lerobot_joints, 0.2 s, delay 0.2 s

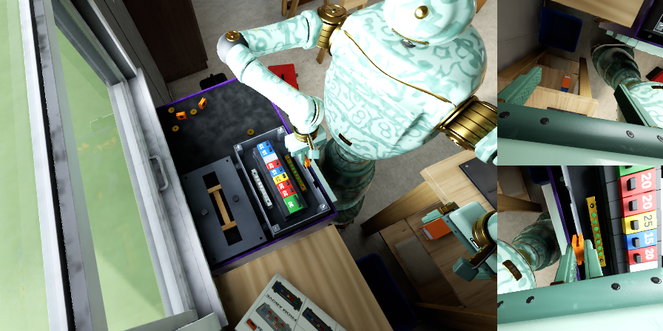R joints 103 24 -93 122 -116 90 -1, 352 -12 110, 6 21 -98, 96 -29 0, 12. L joints 148 70 -109 110 -123 150 -32, 347 368 303, -2 0 -100, -23 -97 0, 110. Torso joints 369. Base. Camera 676 194 907, -20 -35 -91, -77 63 -8
{"right_j1.pos": 103.2, "right_j2.pos": 24.4, "right_j3.pos": -92.6, "right_j4.pos": 122.4, "right_j5.pos": -115.6, "right_j6.pos": 89.8, "right_j7.pos": -1.2, "right_grip.pos": 11, "left_j1.pos": 148.1, "left_j2.pos": 70.2, "left_j3.pos": -108.7, "left_j4.pos": 110.4, "left_j5.pos": -123.2, "left_j6.pos": 149.8, "left_j7.pos": -32.0, "left_grip.pos": 100, "t1.pos": 368.5, "forward.pos": 0.0, "left.pos": 0.0, "turn_left.pos": 0.0}

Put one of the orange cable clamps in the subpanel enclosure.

{"right_j1.pos": 101.6, "right_j2.pos": 24.8, "right_j3.pos": -93.5, "right_j4.pos": 122.7, "right_j5.pos": -117.1, "right_j6.pos": 88.4, "right_j7.pos": -1.1, "right_grip.pos": 0, "left_j1.pos": 148.1, "left_j2.pos": 70.2, "left_j3.pos": -108.7, "left_j4.pos": 110.4, "left_j5.pos": -123.2, "left_j6.pos": 149.9, "left_j7.pos": -32.0, "left_grip.pos": 100, "t1.pos": 368.5, "forward.pos": 0.0, "left.pos": 0.0, "turn_left.pos": 0.0}
